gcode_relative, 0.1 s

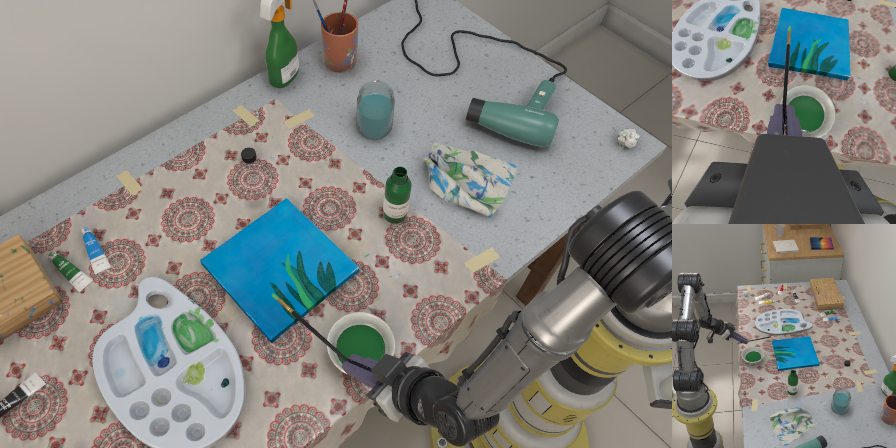R 419 121 85, 57 -42 -70, -60 -80 0, 4. Camera 402 408 937, 7 -53 -85, -99 -11 -1

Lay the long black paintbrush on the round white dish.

G91 G1 X-19.0 Y-1.8 Z-3.7 A0.0 B-0.2 C-0.6 S4.4
